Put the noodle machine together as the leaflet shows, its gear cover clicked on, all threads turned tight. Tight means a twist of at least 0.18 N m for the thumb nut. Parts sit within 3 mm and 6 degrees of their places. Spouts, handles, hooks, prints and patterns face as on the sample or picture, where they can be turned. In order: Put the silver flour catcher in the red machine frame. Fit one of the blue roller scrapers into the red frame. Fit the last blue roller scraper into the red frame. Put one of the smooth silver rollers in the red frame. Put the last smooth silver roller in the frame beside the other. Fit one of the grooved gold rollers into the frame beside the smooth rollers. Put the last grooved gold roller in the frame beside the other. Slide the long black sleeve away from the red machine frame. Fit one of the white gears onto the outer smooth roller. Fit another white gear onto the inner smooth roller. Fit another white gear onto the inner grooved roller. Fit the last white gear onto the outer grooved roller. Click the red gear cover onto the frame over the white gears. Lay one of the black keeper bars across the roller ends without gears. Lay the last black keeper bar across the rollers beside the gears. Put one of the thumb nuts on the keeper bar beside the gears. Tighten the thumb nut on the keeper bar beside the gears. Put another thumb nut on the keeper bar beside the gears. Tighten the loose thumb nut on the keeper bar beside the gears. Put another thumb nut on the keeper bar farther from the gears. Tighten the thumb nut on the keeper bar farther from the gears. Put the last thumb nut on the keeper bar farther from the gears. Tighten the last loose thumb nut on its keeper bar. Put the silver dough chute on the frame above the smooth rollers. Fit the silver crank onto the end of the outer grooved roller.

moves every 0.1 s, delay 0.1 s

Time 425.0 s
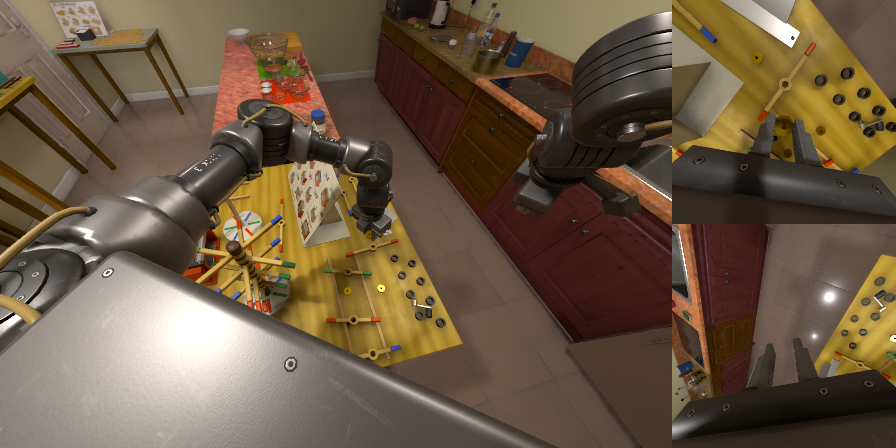C554 R603585327542586527440550437026e612493274 L529646352511599509574498433024e465557354 E522554

Re500501500 L478449518500474493500e464457508
L477449518500474492500e463460505
L477449518499474492500e463464502
L477449518499474492500e462461499
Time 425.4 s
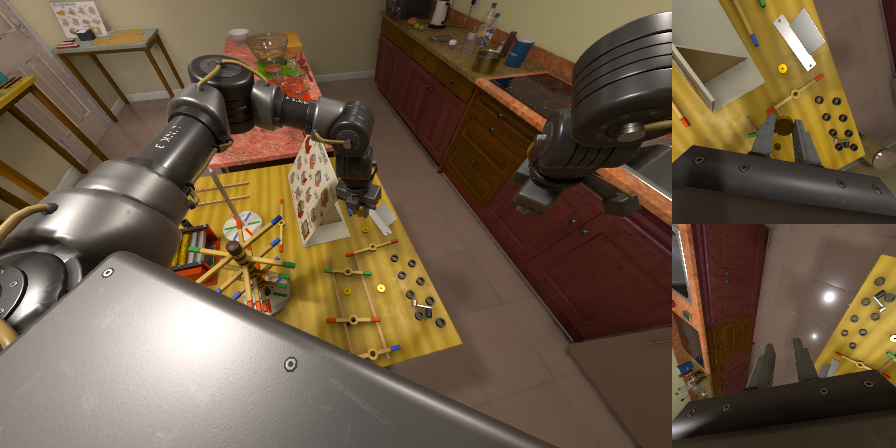C554 R603585327542586527440549437026e612493274 L520626359517597515592489463024e451542356 E522554

L477449518498474492500e464461496
L478449518498474491500e464467494
L478449518498474491500e464466491
L478451517498475491500e466466489
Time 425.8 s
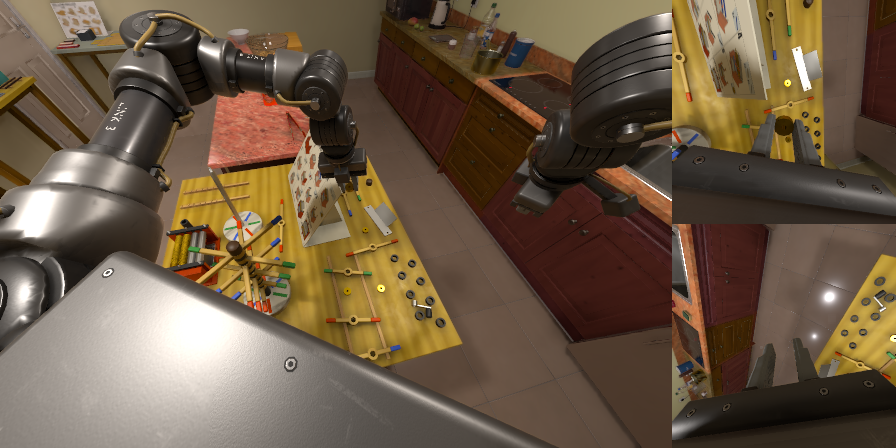C554 R603585327542586527440550437026e612493274 L512606366523595519597477497024e437528354 E522554

L479453516498477491500e468470488
L482459514498480492500
L484464513498483493500
L488471511498486494500e481481489
